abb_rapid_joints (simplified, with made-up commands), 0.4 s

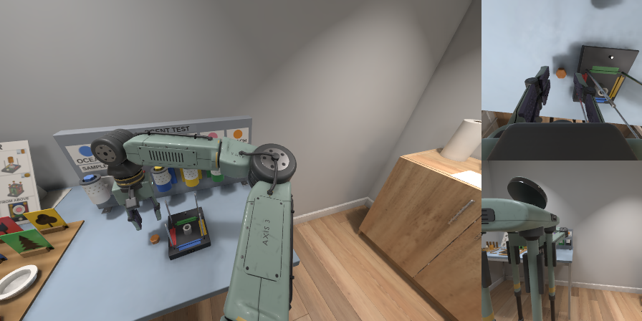R joints 39 111 -79 107 113 -95 62, 657 142 91, 1 -1 -100, 14 -99 1, 44. Torso joints 545. Base. Camera 242 -28 499, 82 -27 -51, -31 -95 0
MoveAbsJ [39.1,110.5,-78.6,106.9,112.6,-94.5,62.4], v10, fine, tool0;
g_MoveTo 43.6;
Set_torso [545.2];
Set_base [0.0,0.0,0.0];

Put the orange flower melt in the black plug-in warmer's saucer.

MoveAbsJ [41.2,108.6,-79.8,112.6,111.2,-91.6,64.6], v100, fine, tool0;
